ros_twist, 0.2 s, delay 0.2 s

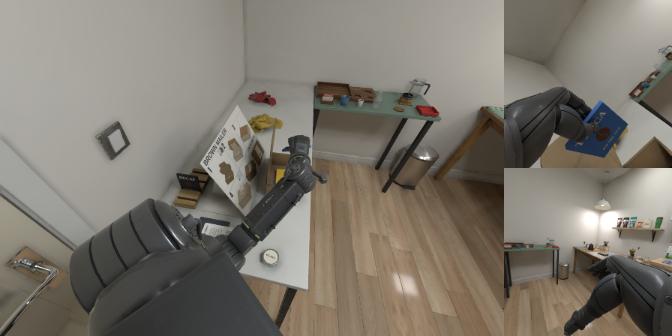R 416 -327 265, 42 55 -72, 91 -24 34, 81, tips 13 -10 103, 18 89 104, 3 90 105, -11 90 102, -24 88 86. L 596 423 254, 51 58 -64, -53 -37 -76, 3, tips 14 -30 104, 18 -47 105, 3 -44 105, -10 -40 102, -23 -43 91. Base. Head 52 43. Camera 103 65 696, 45 58 -68, 79 -61 0

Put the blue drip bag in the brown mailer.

right_twist: {linear: {x: 0.000, y: 0.000, z: 0.000}, angular: {x: 0.00, y: 0.00, z: 0.00}}
right_gripper: {position: 0.081}
right_thumb: {thumb_x: 0.000, thumb_y: 0.000, thumb_z: 0.000}
right_index: {index_x: 0.000, index_y: 0.000, index_z: 0.000}
right_middle: {middle_x: 0.000, middle_y: 0.000, middle_z: 0.000}
right_ring: {ring_x: 0.000, ring_y: 0.000, ring_z: 0.000}
right_little: {little_x: 0.000, little_y: 0.000, little_z: 0.000}
left_twist: {linear: {x: 0.027, y: 0.054, z: -0.170}, angular: {x: -0.08, y: 0.15, z: 0.01}}
left_gripper: {position: 0.000}
left_thumb: {thumb_x: 0.000, thumb_y: 0.000, thumb_z: 0.000}
left_index: {index_x: 0.000, index_y: 0.000, index_z: 0.000}
left_middle: {middle_x: 0.000, middle_y: 0.000, middle_z: 0.000}
left_ring: {ring_x: 0.000, ring_y: 0.000, ring_z: 0.000}
left_little: {little_x: 0.000, little_y: 0.000, little_z: 0.000}
cmd_vel: {linear: {x: 0.000, y: 0.000}, angular: {z: 0.00}}
head: {pan: 0.00, tilt: 0.00}
